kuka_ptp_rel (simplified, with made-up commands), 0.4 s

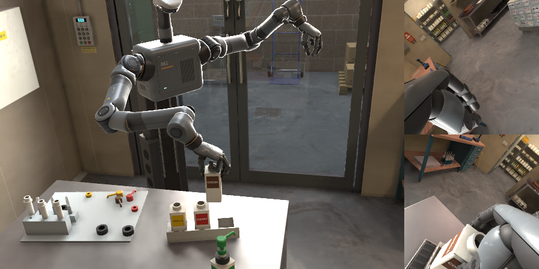R joints 44 51 -34 89 77 -67 -19, 655 -204 1137, -2 0 -100, 63 78 -1, 50, tips 16 11 124, 26 77 125, 6 77 124, -14 42 56. L joints -25 81 54 118 74 -91 37, 427 538 1379, 0 0 -100, -90 -44 0, 5, tips 17 -36 124, 24 -57 125, 6 -57 125, -13 -40 67. Torso joints 856. Base. Camera 1709 -929 1906, -75 49 -43, 57 82 -7

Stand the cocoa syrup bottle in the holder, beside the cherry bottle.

R: PTP_REL {A1 2.53, A2 -9.18, A3 -4.18, A4 -14.53, A5 -0.23, A6 4.38, A7 -11.21}
R: GRIP(35.1)
L: PTP_REL {A1 -0.01, A2 -0.06, A3 0.08, A4 0.09, A5 -0.01, A6 -0.07, A7 0.01}
L: GRIP(4.9)
